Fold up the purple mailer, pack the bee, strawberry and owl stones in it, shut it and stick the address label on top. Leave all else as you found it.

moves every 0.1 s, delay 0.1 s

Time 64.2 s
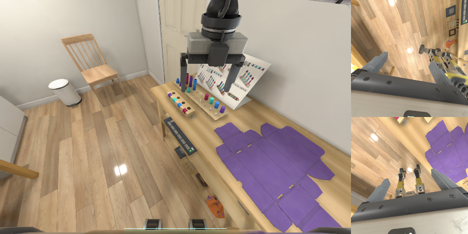C549 R520550319500600500600500500110e587502295 L372539281500600500600500500110e387487210 E500549

B500500483
B500500483
B500500484
B500500486
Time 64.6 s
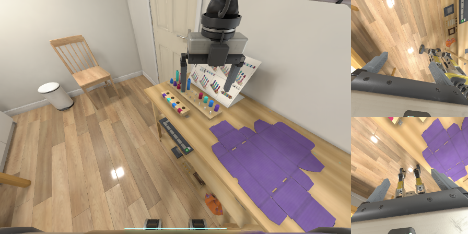C549 R520550319500600500600500500110e587502295 L372539281500600500600500500110e387487210 E500549

B500500487
B500500489
B500500491
B500500494
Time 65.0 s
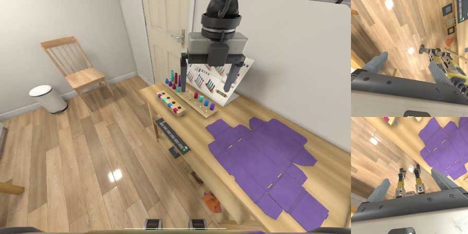C549 R520550319500600500600500500110e587502294 L372539281500600500600500500110e387487210 E500549

B500500496
hold
B500500498
B500500496
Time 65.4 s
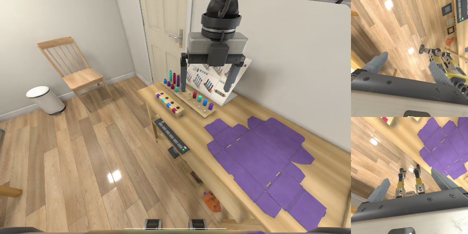C549 R520550319500600500600500500110e588502294 L372539281500600500600500500110e387487211 E500549

B500500493
B500500491
B500500489
B500500487
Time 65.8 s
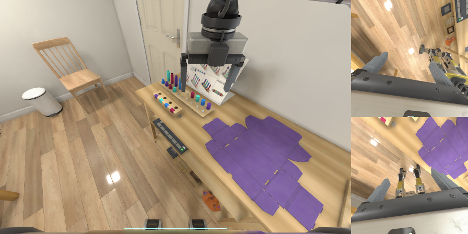C549 R520550319500600500600500500110e587502294 L372539281500600500600500500110e387487210 E500549

B500500485
B500500484
B500500483
B500500483
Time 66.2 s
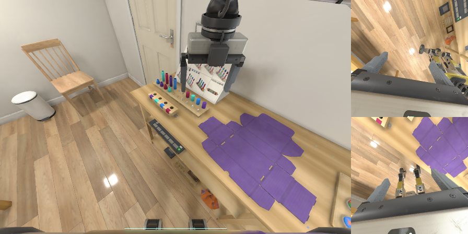C549 R520550319500600500600500500110e587502295 L372539281500600500600500500110e387487210 E500549

B500500483
B500500484
B500500485
B500500486
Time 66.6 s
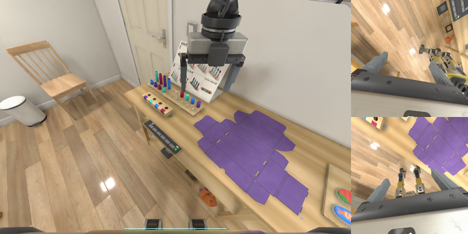C549 R520550319500600500600500500110e587502295 L372539281500600500600500500110e387487210 E500549

B500500488
B500500490
B500500493
B500500495
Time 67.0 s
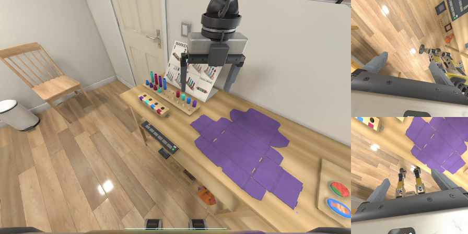C549 R520550319500600500600500500110e587502294 L372539281500600500600500500110e387487210 E500549

hold
B500500495
B500500487
B500500475
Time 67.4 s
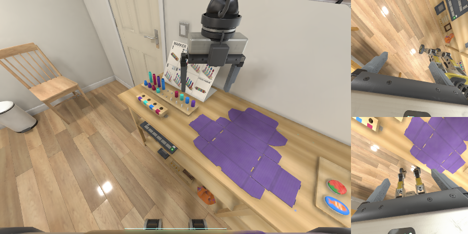C549 R520550319500600500600500500110e587502295 L372539281500600500600500500110e387487210 E500549

R501500500 L501499501 B500500463
B500500452
L501500501 B500500443
R501500500 B500500435
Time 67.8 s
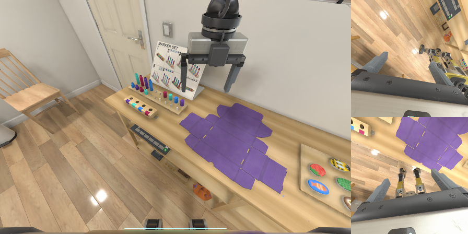C549 R520550319500600500600500500110e586502296 L372539281500600500600500500110e387487208 E500549

B500500429
B500500425
B500500422
L500500501 B500500421
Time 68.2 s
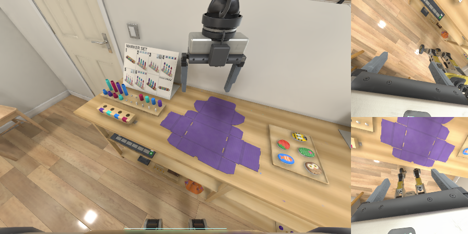C549 R521550319500600500600500500110e586502296 L372539282500600500600500500110e387487208 E500549

B500500422
B500500425
B500500430
L500500499 B500500436
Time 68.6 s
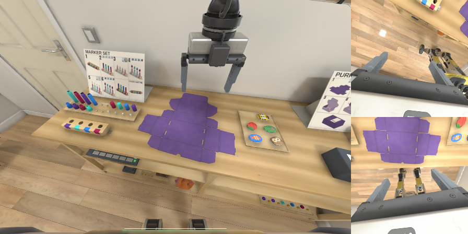C549 R521550319500600500600500500110e586502296 L372539282500600500600500500110e387487208 E500549

B500500443
B500500452
B500500463
R499500500 L499500499 B500500474
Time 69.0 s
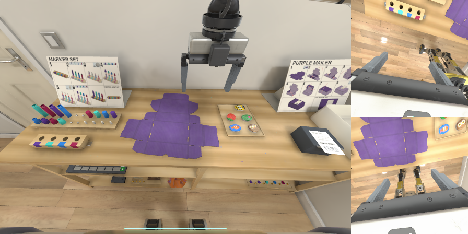C549 R521550319500600500600500500110e587502295 L372539282500600500600500500110e387487210 E500549

B500500486
R499500500 L499500498
R499500500
hold
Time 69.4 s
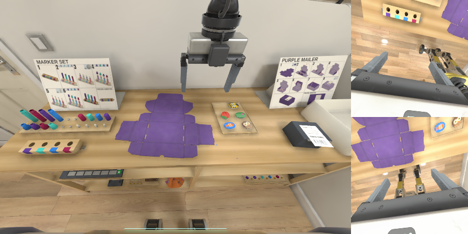C549 R520550319500600500600500500110e588502294 L372539281500600500600500500110e387487211 E500549

hold
hold
R502508499500500500492 L506512501500500497495
R504517498500501500476 L513526503500500495485
R506526496 L521540505500500492500
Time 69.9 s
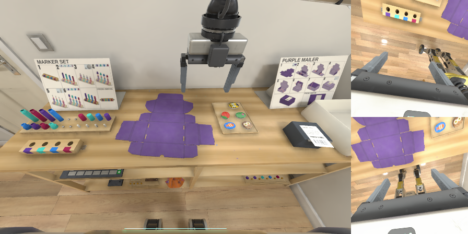C549 R520552319500600500600500500110e588503294 L373541281501600500600499500107e387488211 E500549

R507532495500501500484 L525549505500500490491
R508534495 L527553505500500489500e488516507
R508534496500501500485 L528553505500500489490e488516511
R508535496 L528553505500500489500e487518513
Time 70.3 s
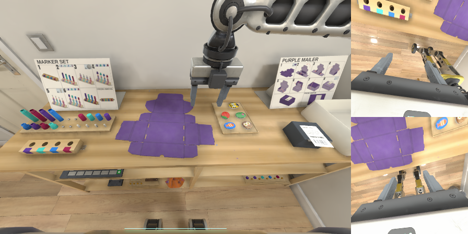C549 R523564317500600500600500499070e592509294 L383561283515599500599485500086e382495213 E500549

R507535495500501500485 L528553506500500489489e486521516
R507534495500501500500 L528551507500500489500
R508534496500501500485 L530549510500500491485
R508535496500501500500 L534544516
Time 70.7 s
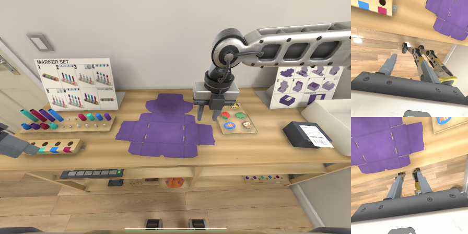C549 R527579315500600500600500497040e595516294 L395584286531595500595469500065e376504220 E500549

R508535496500501500487e505513499 L538537522501501501484
R507534496500501500500 L541525529501502507500
R506534496500501500495 L541516533500503512483
R505535497500501500500 L540510536501502514500
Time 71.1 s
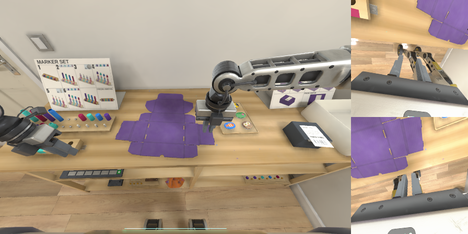C549 R530594313500600500600500496012e597522294 L411600295531595499595469498034e370522232 E500549

R504534499500501500495 L538508538502501515490e520578554
R502534500 L538513538501501515500e531564559
R501535501 L536521536501501514495
R500535502 L527536526501501510500
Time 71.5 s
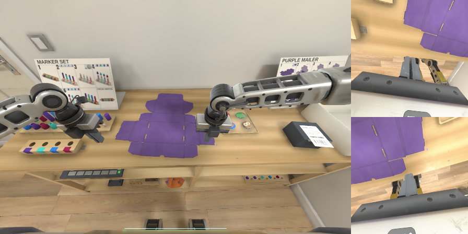C549 R532609312500600500600500494000e597530295 L428605311510599499599490496004e377554255 E500549

R499534502 L517548515501501506500
R498528502 L508546507500501502500
R498520501 L503534503
R500510501 L500518500
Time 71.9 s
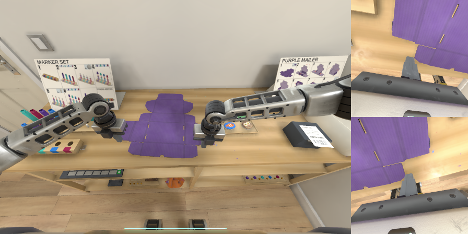C549 R531624313500600499600500494000e594538296 L436622319500600500600500495000e389567265 E500549

L500506499
hold
hold
R498512500 L501512501
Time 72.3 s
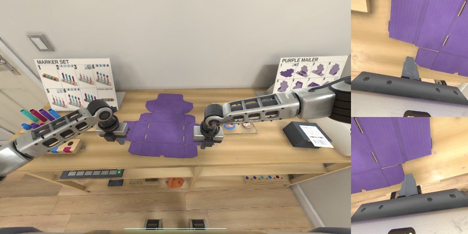C549 R531626314500600500600500494000e593539296 L436626319500600500600500494000e389569265 E500549

R497523500501501500500 L503524501
R497525500 L503526501
R498519501 L502519500
R495510500 L506510499
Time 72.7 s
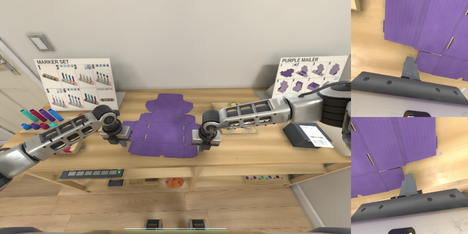C549 R530634313500600500600500493000e591544297 L437634319500600500600500494000e391571264 E500549

R492503500 L508502500
R492496501 L508496500
R494490501 L505490500
R494482501 L505483500
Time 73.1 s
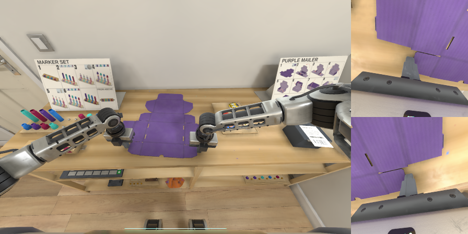C549 R528636314501600500600499494000e589545298 L439636319500600500600500494000e393573265 E500549

R494481500e500486503 L506482499
R503498500e502495500 L498498500
R511516499 L489516501
R509518499 L491518501
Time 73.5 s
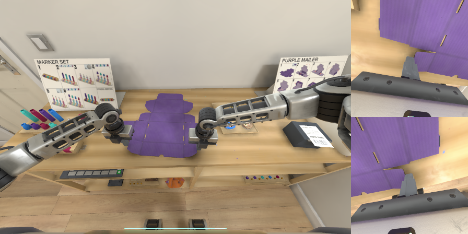C549 R528631314501600501600500494000e589542298 L440631319500600500600500494000e392572265 E500549

R500509500 L500509500
R494502501 L507502499
R492498501 L508498499
R493492500 L508492500
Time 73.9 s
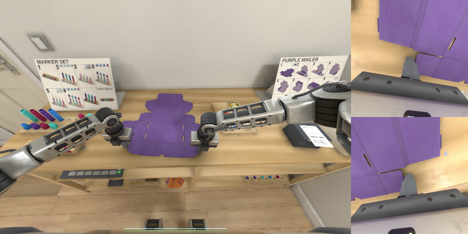C549 R529636314500600501600500494000e589544298 L438636319500600500600500494000e392573264 E500549

R494486500500500502500 L507485500
R491482501500500507500 L510482500500501494500
R487481501501500512500 L513482499500500487500
R484483501501500516500 L516484499499500484500
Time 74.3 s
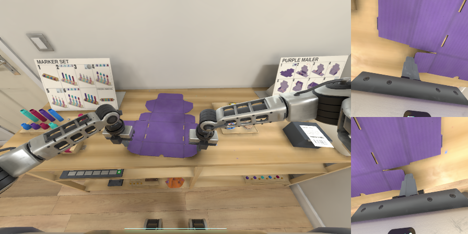C549 R527631314497600500600503493000e590542298 L441631319502600500600498494000e392572265 E500549

R481486501501500517500 L519487498499500483500
R478490501501500517500 L522491498499500483500
R477493501501500515500 L522494499499500485500
R477495502501500510500 L523495499499500490500
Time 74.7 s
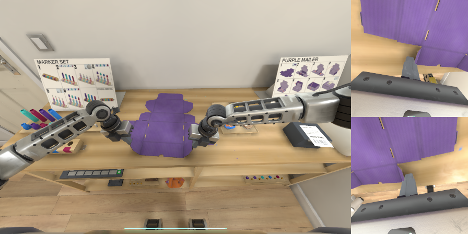C549 R520625314475597502597525494000e597542294 L448625319525597499597475494000e390571262 E500549

R475497502 L525497498500500495500
R474502502500500502500 L526502499e510506508
R475507501 L524507499
R479512501 L521512499
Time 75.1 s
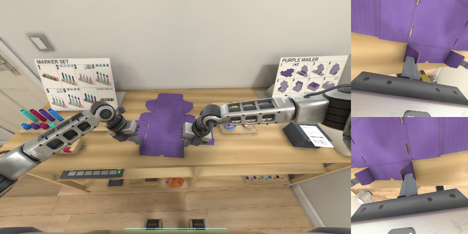C549 R509624315466594502594534494000e593545296 L458624318534594498594466494000e393574264 E500549

R482515501 L518515498
R487517501 L513518499
R491518501 L509519499
R496516501 L504516500
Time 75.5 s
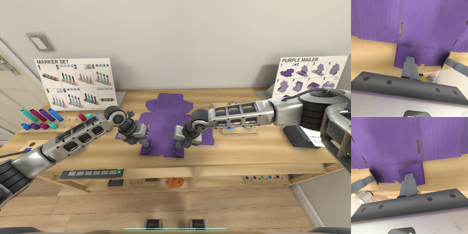C549 R501630315465594502594535494000e585550298 L466630318534594498594466494000e398578266 E500549

R499512500 L501511500
R501500500 L499500500
R502490500500500498500 L498490500499500501500
R508477500499500494500 L492478500500500506500
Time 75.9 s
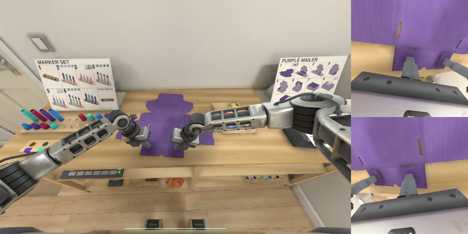C548 R500634316465594503593535494000e583552299 L467634318534594499594466494000e399579266 E500549

R516469499499500489500e501472507 L484470501501500511500
R526473498499500487500 L474473502501500513500
R534481499499500488500 L466481504501500512500
R545491507499500488500 L457490513501500512500
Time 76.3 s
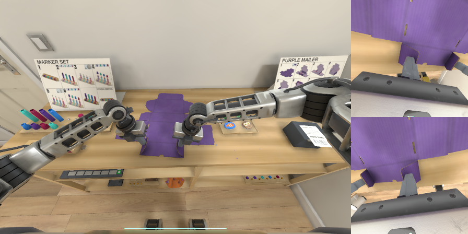C549 R507623315478598502597522494000e584543300 L461623318522598499597478494000e397574269 E500549

R550498519499500487500 L454498525500500512500
R540504535499500490500 L465503541500500509500
R525506549499500495500 L482506552500500506500
R515507555500500497500 L492507557
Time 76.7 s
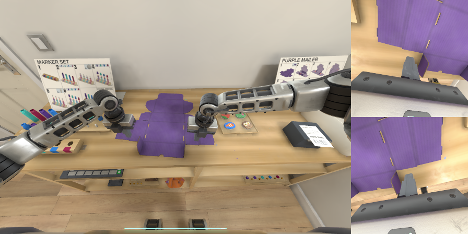C548 R525621323495600501600505493000e590538299 L443621328506600500600494494000e395569272 E500549

R512507556500500498500 L496507558501500502500
R511507553500500498500 L497507554501500502500
R510506550501500498500 L498506551501501502500
R508505542501499498500 L498505544
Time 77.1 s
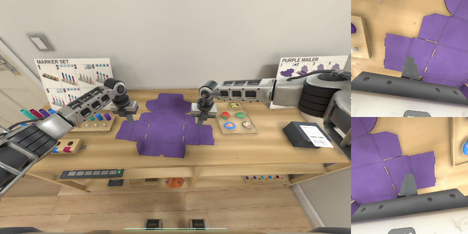C549 R531624344498600500600502493000e582541302 L440624349502600500600498494000e409567287 E500549

R506504533 L498504535501500501500
R504503520 L500503521
R502501509 L501501509501500501500
hold
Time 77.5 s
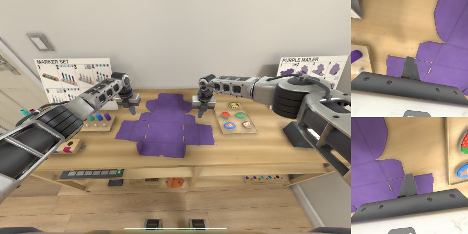C549 R534626361499600500600501494000e571545304 L439626367501600499600499494000e424561297 E500549

hold
R500502500 L501503501
R500513501500501499500 L503514502
R499524501 L505524503500501500500
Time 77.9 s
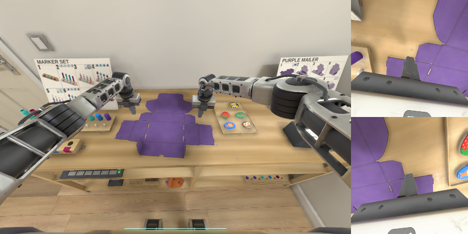C549 R534626361499600500600501494000e570545304 L439626367500600500600500494000e425561297 E500549

R498526501 L504525502
R498520501 L503519501
R495510500 L505510500
R492502500 L509503500
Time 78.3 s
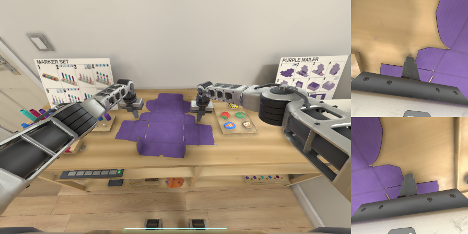C549 R533636362500600500600500493000e565551304 L441636368500600500600500493000e432562299 E500549

R492496500 L508497500
R496490501 L507491500
R495482501 L506483499
R494481500500500501500 L506482499
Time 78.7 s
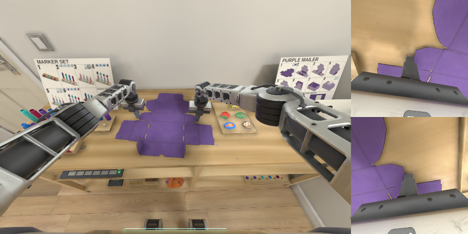C549 R532634362501600500600499493000e563551304 L443634368499600500600501493000e432562299 E500549

R502498500 L497498500
R511516499 L489516501
R510518499 L492518501
R500510500 L501509500
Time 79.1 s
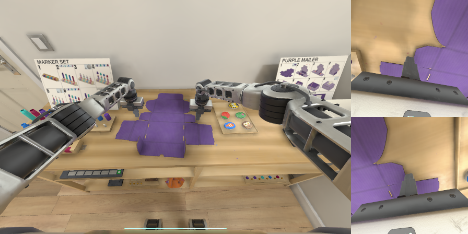C549 R533633362500600500600500493000e565550304 L441634368500600500600500493000e431562299 E500549

R493502501 L507501500
R491498501 L507498499
R493492501 L507492500
R494486500500500501500 L507486500500500499500
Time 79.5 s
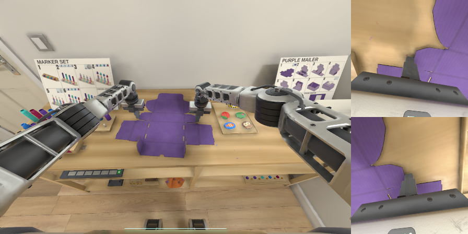C549 R532636362500600500600500493000e563552304 L443636368500600500600500493000e433562299 E500549

R491482500501500507500 L510483499500500493500
R487482501501500512500 L513483499499500488500
R483484501501500516500 L516484499499501484500e488496500
R480486501501500517500 L520486499499501483500e491497499
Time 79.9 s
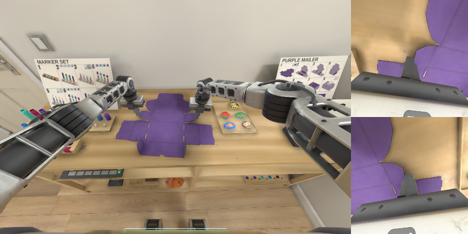C548 R529629362493600501599507493000e568549304 L445629368507600500600493494000e429562298 E500549

R477490501501500517500 L522491498498501483500
R477494501501500515500 L524494498498500485500
R477495502501500510500 L524495498499500490500
R475497502501500505500 L526497498500500495500
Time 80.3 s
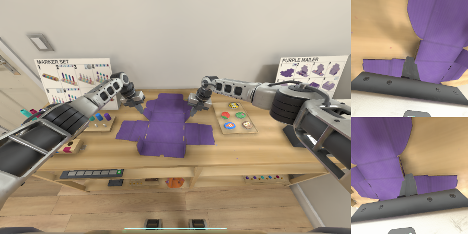C549 R521624362470595502595530493000e573550302 L453625367530595498595470494000e427562298 E500549

R473502502 L526502498
R475507502 L524507498
R479512501 L521512498
R483516501 L517516499
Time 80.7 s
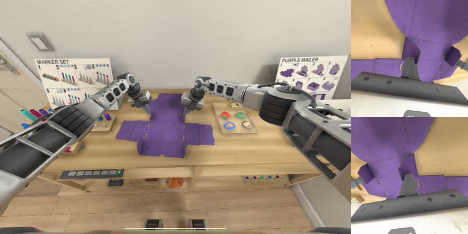C549 R510625363466594503594534494000e565551304 L464625367534594498594466493000e431563298 E500549

R487518501 L513518499
R491518501 L509519499
R496516501 L504517500
R499512500 L501511500
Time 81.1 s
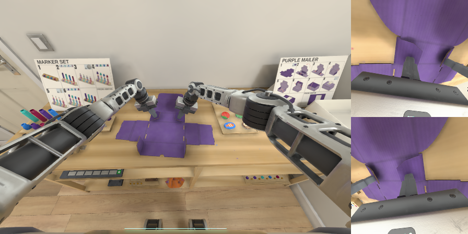C549 R504632364466594503594534493000e556556303 L470632366534594498594466493000e437564298 E500549

R501500500 L500500500
R502490500499500499500 L498491500500500501500
R508477500499500494500 L492478501500500506500
R516469499499500489500 L484469501501500511500
